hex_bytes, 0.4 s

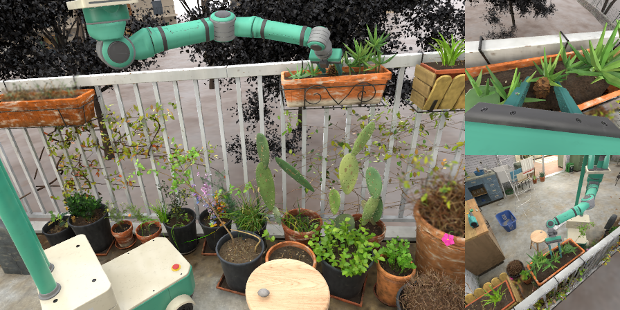R 429 357 1482, 40 64 65, 85 0 -52, 63. Camera 1384, -4 45 89, 100 9 0

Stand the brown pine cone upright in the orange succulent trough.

7FB80378080080080081A
